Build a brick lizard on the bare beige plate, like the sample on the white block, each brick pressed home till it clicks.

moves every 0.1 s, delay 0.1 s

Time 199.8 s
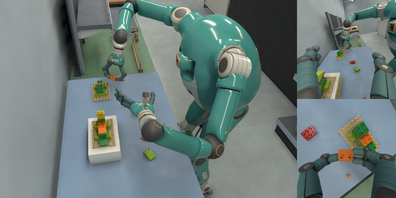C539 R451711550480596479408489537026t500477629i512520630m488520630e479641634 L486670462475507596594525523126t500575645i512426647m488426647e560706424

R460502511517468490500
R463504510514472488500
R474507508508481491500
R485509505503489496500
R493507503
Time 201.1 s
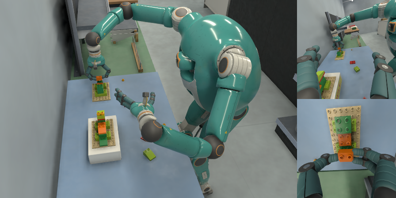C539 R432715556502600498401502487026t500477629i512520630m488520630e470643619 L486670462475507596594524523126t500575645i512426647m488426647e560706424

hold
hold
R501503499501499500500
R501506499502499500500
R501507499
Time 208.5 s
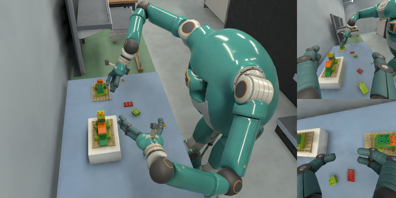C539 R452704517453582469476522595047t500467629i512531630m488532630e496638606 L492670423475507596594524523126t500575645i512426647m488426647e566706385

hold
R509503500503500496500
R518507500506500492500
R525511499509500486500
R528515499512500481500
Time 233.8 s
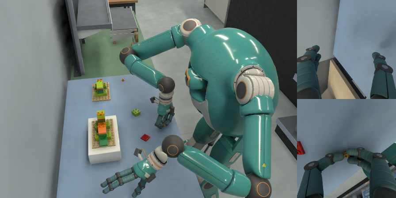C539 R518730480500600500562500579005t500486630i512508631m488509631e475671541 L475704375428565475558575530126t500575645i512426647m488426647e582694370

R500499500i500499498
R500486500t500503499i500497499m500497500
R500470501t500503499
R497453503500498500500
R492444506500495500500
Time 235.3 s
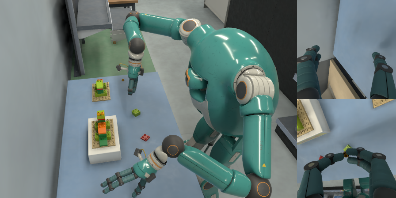C539 R476701508485597482508519598005t500486630i512507631m488509631e484644593 L475703375428565475558575530126t500575645i512426647m488426647e582694370

R454500538509481512500
R453500537514482506500
R452500535516483496500
R452500534515485488500
R454501532511486484500
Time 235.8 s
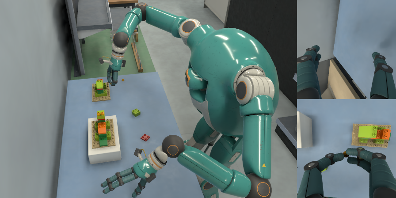C539 R451702528477597491472502596005t500486630i512507631m488509631e492639603 L475704375428565475558575530126t500575645i512426647m488426647e582694370

R458504528507488484500
R471507520503492489500
R485510511501496496500i500498499m500497498
R494507505
hold
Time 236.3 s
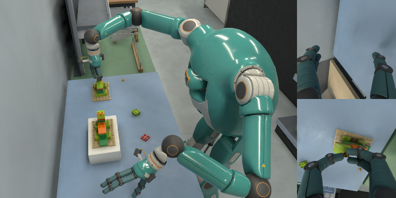C539 R433704541500600500455500589005t500486630i512507631m488509631e485642595 L475704375429565475558575530126t500575645i512426647m488426647e582695370

hold
hold
hold
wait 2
R499503500
R499506501
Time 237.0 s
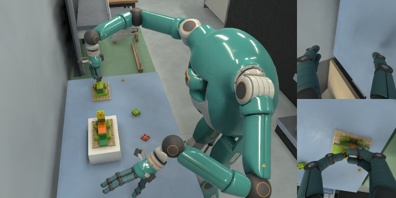C539 R433705542499600500455500589005t500486630i512507631m488509631e485643595 L475704375428565475558575530126t500575645i512426647m488426647e582695370

R500506501
R500503500
R501502500
R501502500
hold
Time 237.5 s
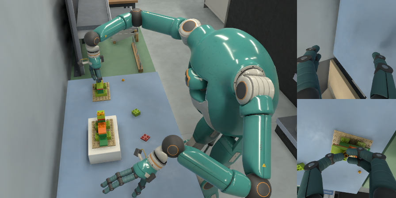C539 R433707542499600500455500589005t500486630i512507631m488509631e485643595 L475704375428565475558575530126t500575645i512426647m488426647e582694370

hold
R501502500
hold
hold
R500501500
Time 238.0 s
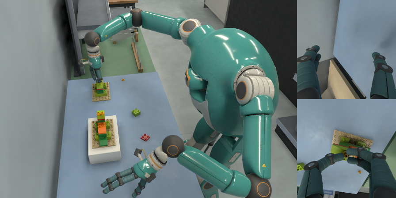C539 R433707542499600500455500589005t500486630i512508631m488509631e485643595 L475704375429565475558575530126t500575645i512426647m488426647e582695370

R500500500
hold
hold
R501500500
R501501500
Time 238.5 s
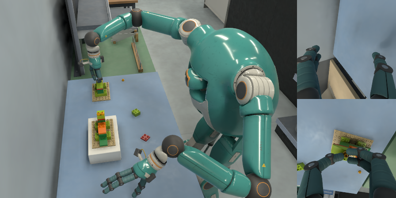C539 R433707542499600500455500589005t500486630i512508631m488509631e485644595 L475704375429565475558575530126t500575645i512426647m488426647e582695370

hold
R500501500
hold
hold
hold
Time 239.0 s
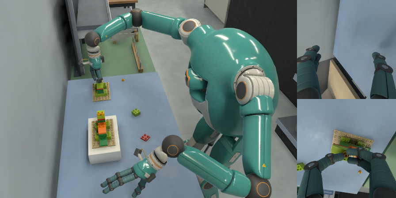C539 R433708542499600500455500589005t500486630i512507631m488509631e485644595 L475704375428565475558575530126t500575645i512426647m488426647e582694370

R500502500t500504498m500496497
R500504500i500497499
R500506500
R500507500
R500500500t500505498
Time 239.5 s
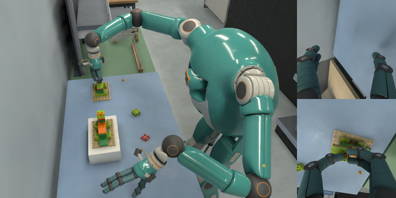C539 R433708542499600500455500589005t500486630i512507631m488509631e485644595 L475703375428565475558575530126t500575645i512426647m488426647e582694370

Rt500505498i500497499m500495498
hold
Rt500505497m500495497
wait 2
R500500501m500496498
R500499501t500502499i500499499m500498499
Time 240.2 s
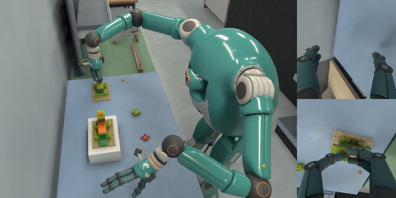C539 R433708542499600500455500589005t500486630i512507631m488509631e485644595 L475704375428565475558575530126t500575645i512426647m488426647e582695370

Rt500499500i500501500m500501500
R500497500t500498500i500502500m500502500
R500494500t500496500i500504500m500504500
R501490500t500493500i500510500m500508500
R505484504500503501500t500491500i500514500m500512500 L500500500
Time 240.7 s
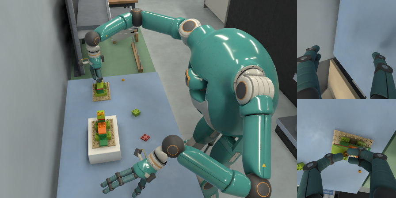C539 R433707542499600500455500589010t500483630i512510631m488511631e486643595 L475704375428565475558575530126t500575645i512426647m488426647e582694370

R509479509500507504500t500494500
R516482518499515514500
R523490524499523524500
R527496526500527529500
R526499524500529528500
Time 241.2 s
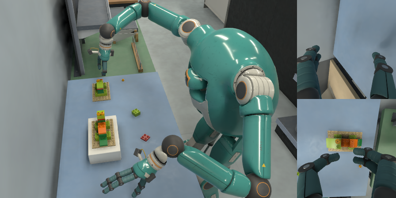C539 R441699551474597503481492598029t500476630i512523631m488522631e496635607 L475703375428565475558575530126t500575645i512426647m488426647e582694370

R525500523498532520500t500501499i500499499
R525501524496535511500
R524502525492537502500
R523504526488537495500
R522508525485535488500
